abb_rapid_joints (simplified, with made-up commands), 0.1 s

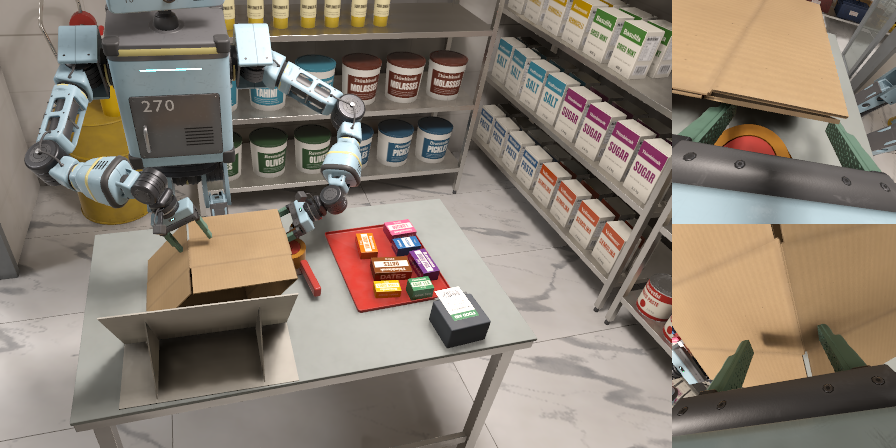R joints 72 18 -72 84 -104 73 -120, 481 15 160, 1 43 -90, -2 -90 -43, 80. L joints 58 61 -81 86 146 -55 -107, 400 247 98, 0 -89 -46, -100 1 0, 110. Torso joints 510. Base. Camera 1660 59 1124, -75 23 -61, 24 97 6
T_ROB_R: MoveAbsJ [72.3,18.2,-71.9,84.3,-104.5,73.0,-119.6], v10, fine, tool0;
T_ROB_R: g_MoveTo 80.1;
T_ROB_L: MoveAbsJ [57.6,61.1,-80.8,85.5,146.2,-54.5,-107.4], v10, fine, tool0;
T_ROB_L: g_MoveTo 110.0;
Set_torso [509.6];
Set_base [0.0,0.0,0.0];

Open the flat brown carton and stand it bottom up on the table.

T_ROB_R: MoveAbsJ [66.1,15.9,-62.7,84.2,-111.0,79.1,-121.8], v400, fine, tool0;
T_ROB_R: g_MoveTo 80.0;
T_ROB_L: MoveAbsJ [57.6,61.0,-80.8,85.5,146.2,-54.6,-107.6], v20, fine, tool0;
